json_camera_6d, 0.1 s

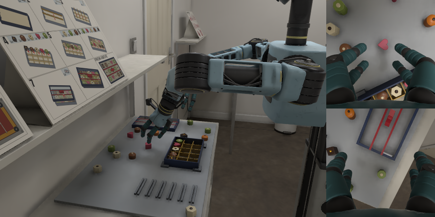R 97 -24 1392, -42 88 21, -20 -31 93, 112, tips 19 -66 131, 19 66 131, -19 66 131, -19 -66 131. L -45 106 1135, -38 73 57, 64 -24 73, 47, tips 19 32 131, 19 -32 131, -19 -32 131, -19 32 131. Base. Camera 1364, 1 -95 -32
{"right": {"position": [0.097, -0.024, 1.392], "rotation": [-0.886, -0.349, -0.306, -0.198, -0.311, 0.929], "gripper": 0.112, "thumb": [0.019, -0.066, 0.131], "index": [0.019, 0.066, 0.131], "middle": [-0.019, 0.066, 0.131], "ring": [-0.019, -0.066, 0.131]}, "left": {"position": [-0.045, 0.106, 1.135], "rotation": [-0.668, -0.641, 0.377, 0.642, -0.242, 0.728], "gripper": 0.047, "thumb": [0.019, 0.032, 0.131], "index": [0.019, -0.032, 0.131], "middle": [-0.019, -0.032, 0.131], "ring": [-0.019, 0.032, 0.131]}, "base": [0.000, 0.000, 0.000]}

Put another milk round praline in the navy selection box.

{"right": {"position": [0.097, -0.024, 1.392], "rotation": [-0.886, -0.348, -0.306, -0.198, -0.311, 0.929], "gripper": 0.112, "thumb": [0.019, -0.066, 0.131], "index": [0.019, 0.066, 0.131], "middle": [-0.019, 0.066, 0.131], "ring": [-0.019, -0.066, 0.131]}, "left": {"position": [-0.101, 0.119, 1.103], "rotation": [-0.634, -0.676, 0.377, 0.669, -0.233, 0.706], "gripper": 0.047, "thumb": [0.019, 0.031, 0.131], "index": [0.019, -0.032, 0.131], "middle": [-0.019, -0.031, 0.131], "ring": [-0.019, 0.032, 0.131]}, "base": [0.000, 0.000, 0.000]}
